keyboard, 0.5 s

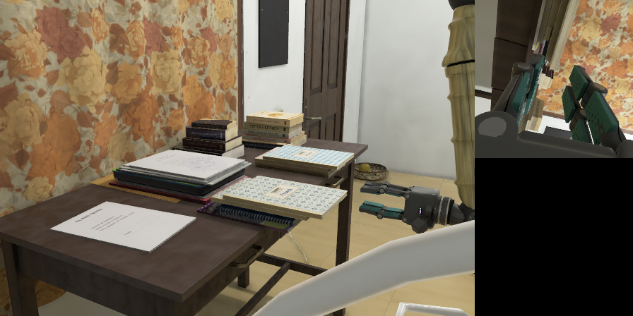R 313 378 999, -86 -1 51, 0 -100 -1, 36. Base. Camera 426, 0 27 96, 100 1 0

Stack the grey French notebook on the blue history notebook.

> a52 r2 s51
